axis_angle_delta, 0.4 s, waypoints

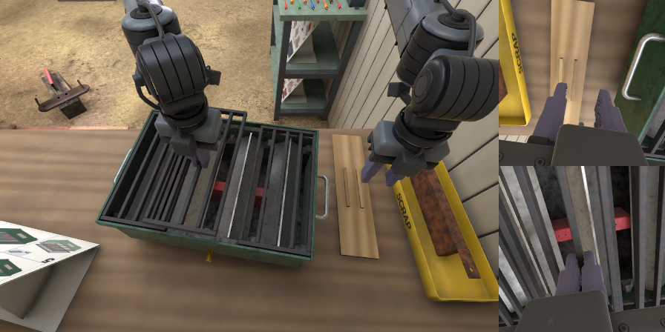R 303 -99 226, -1 -1 -100, -10 -100 1, 7. L 309 241 223, 1 0 -100, -9 -100 0, 34. Base. Camera 558 24 640, -51 -6 -86, -9 100 -1

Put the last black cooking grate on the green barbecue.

right position: 0.3 2.8 -2.0; rotation: 0.27 -0.54 0.80 1.0; gripper: 0.0
left position: 0.1 0.0 0.0; rotation: -0.42 0.65 -0.64 0.4
base: 0.0 0.0 0.0
